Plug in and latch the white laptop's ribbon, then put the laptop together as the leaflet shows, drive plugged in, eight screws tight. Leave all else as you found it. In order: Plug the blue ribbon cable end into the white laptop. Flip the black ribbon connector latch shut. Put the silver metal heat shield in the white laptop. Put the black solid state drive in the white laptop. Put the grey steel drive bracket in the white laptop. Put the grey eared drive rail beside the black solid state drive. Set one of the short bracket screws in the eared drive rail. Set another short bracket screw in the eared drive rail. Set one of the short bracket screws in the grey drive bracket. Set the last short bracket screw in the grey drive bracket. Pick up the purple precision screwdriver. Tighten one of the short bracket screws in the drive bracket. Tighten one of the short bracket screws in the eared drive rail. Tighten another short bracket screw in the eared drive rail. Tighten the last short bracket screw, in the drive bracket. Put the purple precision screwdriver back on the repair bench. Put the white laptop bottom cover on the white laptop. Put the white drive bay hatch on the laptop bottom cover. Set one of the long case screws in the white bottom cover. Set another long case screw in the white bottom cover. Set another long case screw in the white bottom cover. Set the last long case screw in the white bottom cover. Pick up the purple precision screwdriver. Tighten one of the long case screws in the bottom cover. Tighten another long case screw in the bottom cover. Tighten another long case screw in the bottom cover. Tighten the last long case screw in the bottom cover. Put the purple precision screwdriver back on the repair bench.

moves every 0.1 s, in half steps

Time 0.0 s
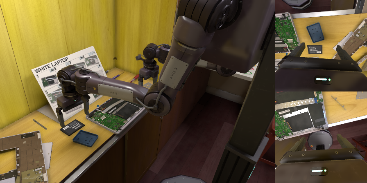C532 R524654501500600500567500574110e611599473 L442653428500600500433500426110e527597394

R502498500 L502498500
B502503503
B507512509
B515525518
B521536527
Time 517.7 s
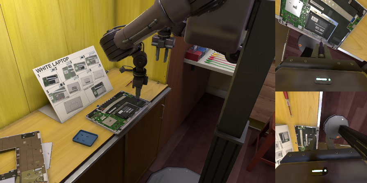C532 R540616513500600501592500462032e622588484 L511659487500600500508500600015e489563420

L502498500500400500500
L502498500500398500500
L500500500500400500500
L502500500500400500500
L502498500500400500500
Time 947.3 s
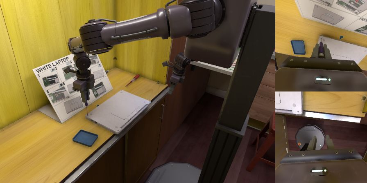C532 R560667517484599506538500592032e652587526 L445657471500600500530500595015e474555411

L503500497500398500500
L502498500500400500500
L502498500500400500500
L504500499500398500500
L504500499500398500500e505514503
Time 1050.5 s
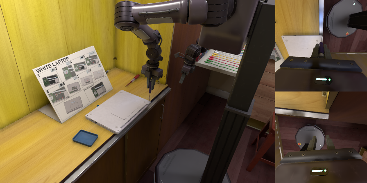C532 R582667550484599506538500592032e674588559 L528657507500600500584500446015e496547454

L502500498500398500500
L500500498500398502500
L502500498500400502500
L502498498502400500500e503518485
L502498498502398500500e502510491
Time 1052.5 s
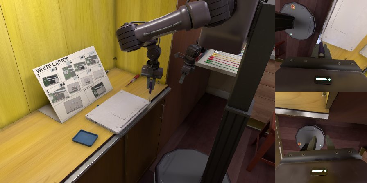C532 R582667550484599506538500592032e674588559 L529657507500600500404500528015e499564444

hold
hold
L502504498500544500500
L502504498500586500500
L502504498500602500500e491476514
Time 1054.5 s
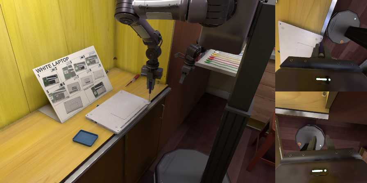C532 R582668550484599506538500592032e674588559 L528657507500600500592500460015e496542458

L502504500500604500500e501502504
L502504498502604500500e502508498
L502504498502604500500e500500500
L502504500502604500500
L502504500500604500500
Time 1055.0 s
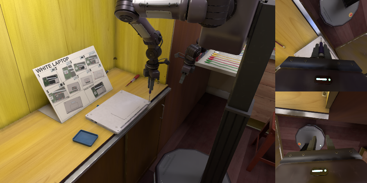C532 R582667550484599506538500592032e674588559 L528657507500600500520500402015e496540460

L502504500500596500500
L502500498500562500500
L502496498502518500500
L502494498502462500500
L500496498500420500500
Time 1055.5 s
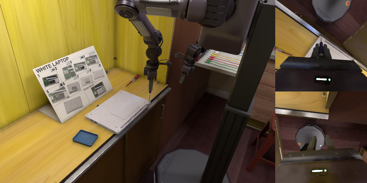C532 R582668550484599506538500592032e674588559 L529657507500600500497500400015e497537462

L501498496500402500500
L502500498500400500500
L502500498500400500500
L500500498500400502500
L502500498500398500500
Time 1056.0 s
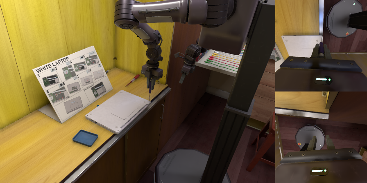C532 R582667550484599506538500592032e674588559 L528657507500600500584500446015e495545455

L502500498500398500500
L502498498500400500500
L500498498500400502500e503522485
L502500498500398502500
L502500500500398500500
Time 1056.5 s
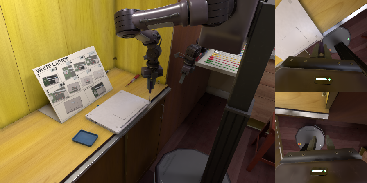C532 R582667550484599506538500592032e674588559 L529657506500600500592500538015e496553450

L502500498500400500500e502516489
L502500498500400500500
L502500498500398500500
L502498500500398500500e506520489
L502498498500400502500
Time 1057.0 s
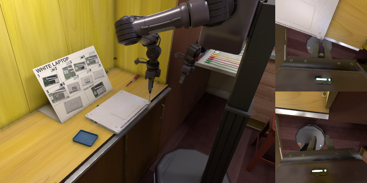C532 R582667550484599506538500592032e674588559 L529657507500600500522500598015e497558446

L502500498500400502500
L502500498500398500500
L502500500500398500500e507520492
L502500500500400500500
L502500500500400500500e500502502
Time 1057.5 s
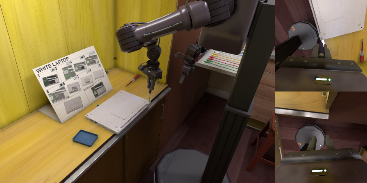C532 R582668550484599506538500592032e674588559 L529657507500600500440500580015e499564443

L502500498500398500500
L502498500500406500500e500500502
L502502498500442500500e497492507
L500504500500480500500
L500504498e497494505
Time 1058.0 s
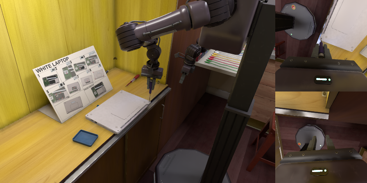C532 R582667550484599506538500592032e674588559 L529657507500600500404500528015e499563444

Le498496502
hold
hold
L502504498500542500500
L502504498500586500500
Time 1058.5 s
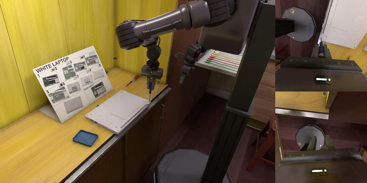C532 R582668550484599506538500592032e674588559 L529657507500600499412501547015e499562445

L502504498500602500500e493478514
L502504498502604500500
L502504498502604500500
L502504498502604500500e493474516
L502504498500604500500
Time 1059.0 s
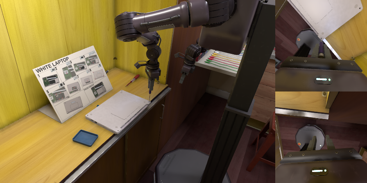C532 R582668550484599506538500592032e674588559 L529657506500600500488500599015e497555448

L502504498500604500500
L502504498502604500500
L502504498502604500500e498474519
L502504498500604500500
L502504500500604500500
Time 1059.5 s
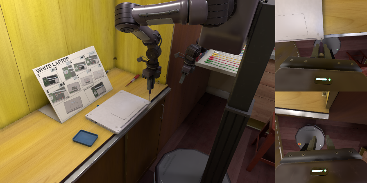C532 R582667550484599506538500592032e674588559 L528657506500600500574500567015e496548454

L502504500500604500500
L502504498502604500500e501468524
L502504498502604498500
L502504498500604500500e503492512
L504504499500604500500e501502504
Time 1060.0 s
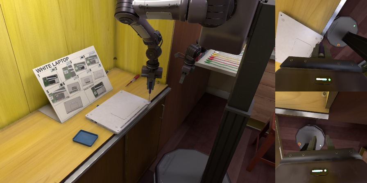C532 R582667550484599506538500592032e674588559 L528657507500600500597500478015e496541459

L502504498500604500500e500504500
L502504498500604498500e499506496
L502504498500604498500e500502500
L503504497500604500500e500504500
L503504497500604500500
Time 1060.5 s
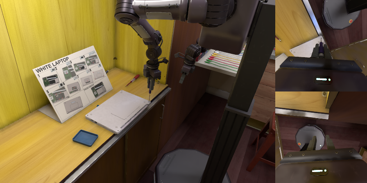C532 R582667550484599506538500592032e674588559 L529657507500600500538500407015e496542459

L502504498500604500500
L502504498500596500500
L502500498500560500500
L501496496500516500500
L502494498500464500500
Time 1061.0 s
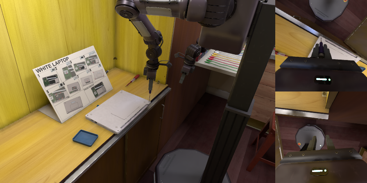C532 R582668550484599506538500592032e674588559 L529657507500600500490500401015e497537463

L502496498500422500500
L499500496500402500500
L499500496502398500500
L502500498500400502500
L502500498500400502500
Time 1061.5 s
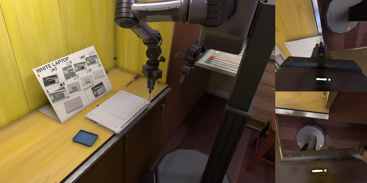C532 R582667550484599506538500592032e674588559 L529657507500600500572500431015e496545456

L502498498500400500500
L502498498500398500500
L502500498500398500500
L500500498500400500500
L500500498500400502500
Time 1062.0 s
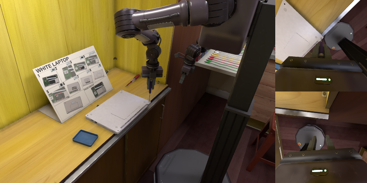C532 R582667550484599506538500592032e674588559 L528657507500600500598500519015e496553450

L502500498500398502500e502514491
L502500498500398500500
L502500498500398500500
L503500497500398500500e506522491
L503498497500400500500
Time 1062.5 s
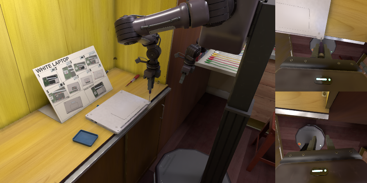C532 R582668550484599506538500592032e674588559 L529657506500600500548500587015e497558447

L502498500500400500500
L502500500500398502500
L502500500500398502500
L502500498500400500500
L502500498500400500500e502504498
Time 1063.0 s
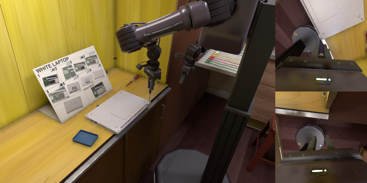C532 R582667550484599506538500592032e674588559 L529657506500600500448500586015e500565443

L500500498500398500500e497494503
L500498500500398500500e500500502
L502498500500406500500e499496504
L502502500500442500500
L502506500500480500500
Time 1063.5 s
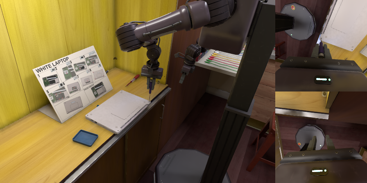C532 R582667550484599506538500592032e674588559 L529657507500600500404500528015e499564444

hold
hold
L502504498502546500500
L501504496502594500500e492478510
L501504496500612500500
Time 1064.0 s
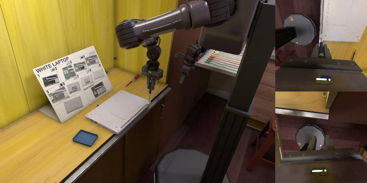C532 R582668550484598506538500592032e674588559 L529657507500600500425500566015e498562445

L502504498500612500500
L502504498500612500500
L502504498500614500500e494474518
L502504498500614500500
L502504498500612500500
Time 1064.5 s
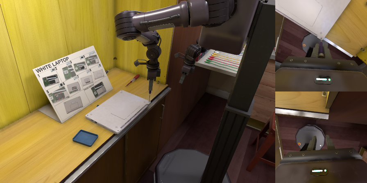C532 R582667550484599506538500592032e674588559 L529657507500600500519500598015e496555449

L502504498502612500500e496470519
L502504498502614500500
L502506498500614500500
L500506498500614500500
L500506498500614500500e499468525
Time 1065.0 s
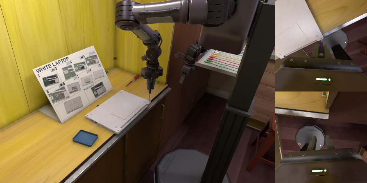C532 R582668550484598506538500592032e674588559 L528657507500600500594500533015e496546455

L500506498500612500500
L502506498500614500500e501486514
L501504496502606500500
L501498496502568500500
L502490498500518500500
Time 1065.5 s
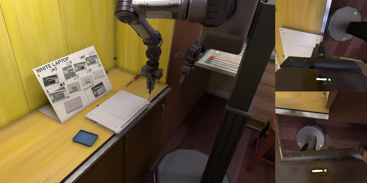C532 R582668550484599506538500592032e674588559 L528657507500600500589500455015e496541459

L502488498500460500500
L502490498500416500500
L502492498500396500500
L501494496500400500500
L500496498500438500500
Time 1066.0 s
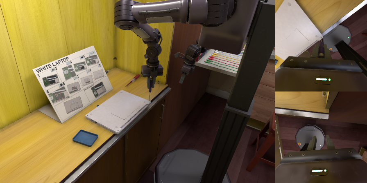C532 R582667550484599506538500592032e674587560 L529655506501600500596499529015e495546453

L502498498500478500500
hold
hold
hold
hold
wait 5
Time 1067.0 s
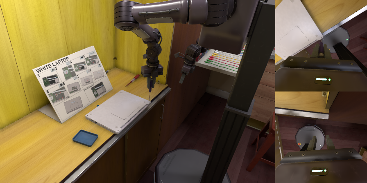C532 R582667550484599506538500592032e674588560 L529655506500600500594500533015e495546453

L500508500
L500516498
L502516498
L502512498
hold
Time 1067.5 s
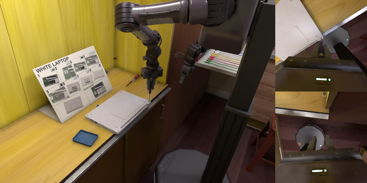C532 R582667550484598506538500592032e674587560 L528657506500600500594500533015e496548453

hold
hold
hold
L500506500500544502500
L500508500500590502500
